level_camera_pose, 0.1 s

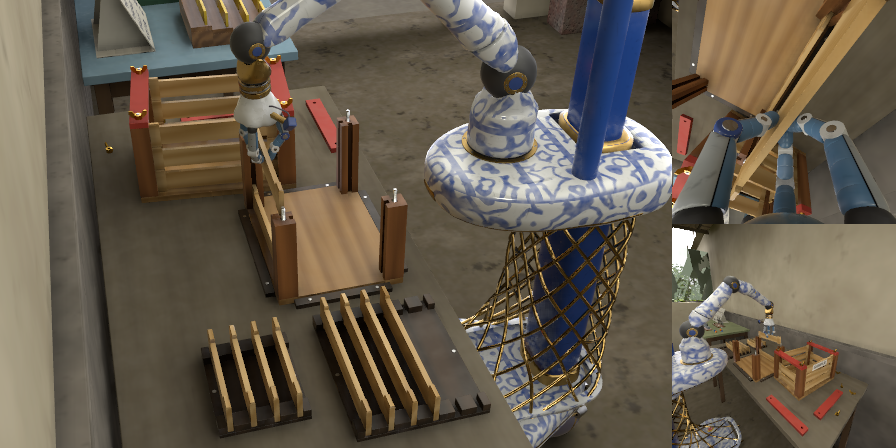R -146 934 1495, 3 100 8, -96 5 -29, 5, tips 0 -14 146, 6 6 143, -6 6 142. Base. Camera 1953, 0 59 80, 100 0 0
R463734624503600508404505471005t500500500i500500500m500500500 B500500500

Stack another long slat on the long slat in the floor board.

R464735624503600508404505471000t500515492i488490491m511492492
